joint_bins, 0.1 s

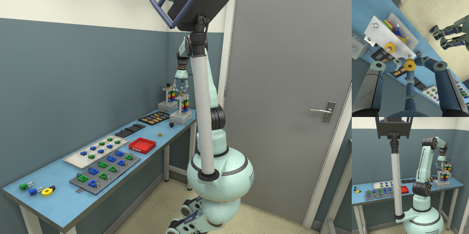R joints 53 16 86 8 72 -159, 308 -384 251, 0 0 -100, -24 97 0, 21, tips 0 -20 146, 16 9 145, -15 9 145. Torso joints 244. Base. Camera -291 897 597, 41 -84 -36, -89 -45 3

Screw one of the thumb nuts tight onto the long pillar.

127 128 129 127 127 128 11 128 128 128 128 128 128 128 128 128 128 128 128 128
